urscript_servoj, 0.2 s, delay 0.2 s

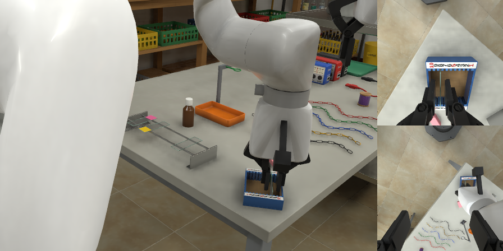R joints 24 4 13 103 -1 74 -143, 461 -37 289, 0 0 -100, 0 100 0, 89. L joints 13 26 16 116 -11 39 -142, 519 83 43, 0 0 -100, -3 100 0, 14. Camera -117 127 419, 89 17 -41, 20 -98 4
servoj([0.4190, 0.0612, 0.2196, 1.7910, -0.0156, 1.2890, -2.4977]) # right
rq_move(0) # right
servoj([0.2194, 0.4545, 0.2852, 2.0316, -0.1987, 0.6814, -2.4751]) # left
rq_move(214) # left

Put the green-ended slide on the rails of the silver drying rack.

servoj([0.2215, 0.4574, 0.2829, 2.0330, -0.1998, 0.6766, -2.4666]) # left
rq_move(254) # left
